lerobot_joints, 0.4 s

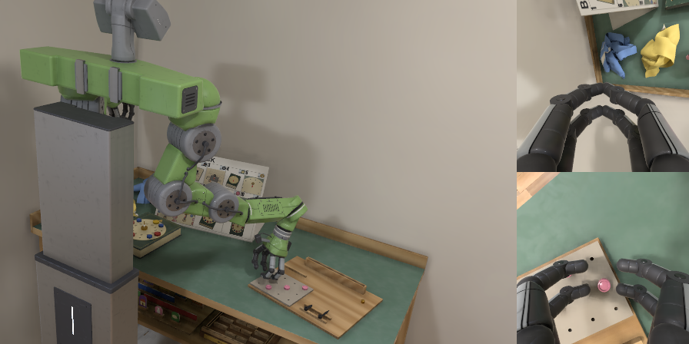R joints 27 -25 83 24 48 -126 -35, 358 -320 836, -27 21 -94, 60 80 0, 34, tips 18 -25 130, 18 25 130, -18 25 131, -18 -25 131. L joints 35 -10 95 48 67 -134 14, 530 425 1190, 52 1 -85, -84 17 -51, 0, tips 19 4 146, 18 -5 145, -18 -5 146, -18 4 146. Torso joints 781. Base. Camera -1028 -926 1816, 84 40 -37, 46 -88 9
{"right_j1.pos": 26.9, "right_j2.pos": -25.1, "right_j3.pos": 82.7, "right_j4.pos": 23.6, "right_j5.pos": 48.0, "right_j6.pos": -125.7, "right_j7.pos": -35.4, "right_grip.pos": 27, "right_thumb_x.pos": 18.2, "right_thumb_y.pos": -24.9, "right_thumb_z.pos": 130.3, "right_index_x.pos": 18.4, "right_index_y.pos": 24.7, "right_index_z.pos": 130.3, "right_middle_x.pos": -18.4, "right_middle_y.pos": 24.9, "right_middle_z.pos": 130.8, "right_ring_x.pos": -18.4, "right_ring_y.pos": -25.1, "right_ring_z.pos": 130.7, "left_j1.pos": 35.5, "left_j2.pos": -10.0, "left_j3.pos": 95.0, "left_j4.pos": 48.0, "left_j5.pos": 67.5, "left_j6.pos": -133.6, "left_j7.pos": 13.6, "left_grip.pos": 0, "left_thumb_x.pos": 18.7, "left_thumb_y.pos": 4.3, "left_thumb_z.pos": 146.3, "left_index_x.pos": 18.4, "left_index_y.pos": -4.7, "left_index_z.pos": 145.3, "left_middle_x.pos": -18.4, "left_middle_y.pos": -4.7, "left_middle_z.pos": 145.8, "left_ring_x.pos": -18.4, "left_ring_y.pos": 4.4, "left_ring_z.pos": 145.9, "t1.pos": 781.2, "forward.pos": 0.0, "left.pos": 0.0, "turn_left.pos": 0.0}

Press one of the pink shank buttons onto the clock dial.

{"right_j1.pos": 26.8, "right_j2.pos": -23.8, "right_j3.pos": 80.4, "right_j4.pos": 23.6, "right_j5.pos": 47.0, "right_j6.pos": -124.0, "right_j7.pos": -36.3, "right_grip.pos": 16, "right_thumb_x.pos": 18.2, "right_thumb_y.pos": -16.9, "right_thumb_z.pos": 130.3, "right_index_x.pos": 18.4, "right_index_y.pos": 16.2, "right_index_z.pos": 130.3, "right_middle_x.pos": -18.4, "right_middle_y.pos": 15.8, "right_middle_z.pos": 130.8, "right_ring_x.pos": -18.4, "right_ring_y.pos": -16.0, "right_ring_z.pos": 130.7, "left_j1.pos": 35.5, "left_j2.pos": -9.9, "left_j3.pos": 95.0, "left_j4.pos": 48.0, "left_j5.pos": 67.5, "left_j6.pos": -133.6, "left_j7.pos": 13.6, "left_grip.pos": 0, "left_thumb_x.pos": 18.6, "left_thumb_y.pos": -25.6, "left_thumb_z.pos": 126.3, "left_index_x.pos": 18.4, "left_index_y.pos": 34.5, "left_index_z.pos": 116.2, "left_middle_x.pos": -18.4, "left_middle_y.pos": 34.3, "left_middle_z.pos": 115.8, "left_ring_x.pos": -18.4, "left_ring_y.pos": -34.6, "left_ring_z.pos": 115.9, "t1.pos": 781.2, "forward.pos": 0.1, "left.pos": 0.1, "turn_left.pos": 0.0}
